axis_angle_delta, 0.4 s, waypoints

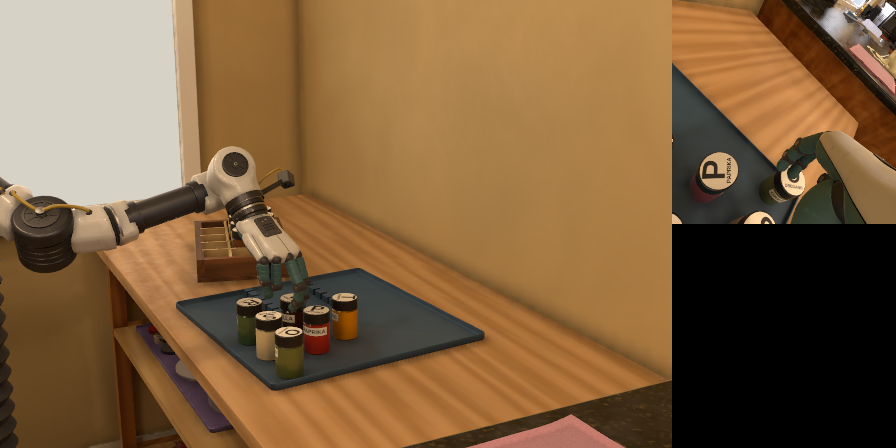R 409 -715 118, 3 1 -100, 2 -100 -1, 58, tips 15 10 125, 24 84 125, 7 84 125, -10 40 66, -21 39 60. Base. Camera -465 -1883 637, 62 74 -26, 76 -65 -1

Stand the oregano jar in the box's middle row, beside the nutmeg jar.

position: -2.7 -5.2 -1.2; rotation: -0.22 0.83 -0.52 1.8; gripper: 5.9; thumb: 0.0 0.0 0.0; index: -0.1 0.1 0.0; middle: 0.0 0.1 0.0; ring: 0.0 0.0 0.0; little: 0.0 0.0 0.0
